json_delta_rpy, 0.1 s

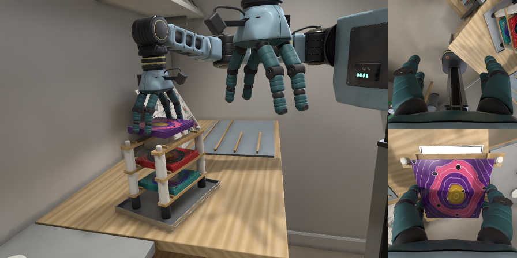R 586 -258 215, 0 0 -100, 83 56 0, 112, tips 19 -66 131, 19 67 130, -19 67 130, -19 -66 131. L 497 41 303, 0 0 -100, 0 -100 0, 112, tips 19 66 131, 19 -66 131, -19 -66 131, -19 66 131. Base. Camera 762 385 372, -37 -89 -26, -91 40 -6

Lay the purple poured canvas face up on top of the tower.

{"right": {"position": {"x": -0.6, "y": 0.9, "z": -1.2}, "grip": 0.92}}
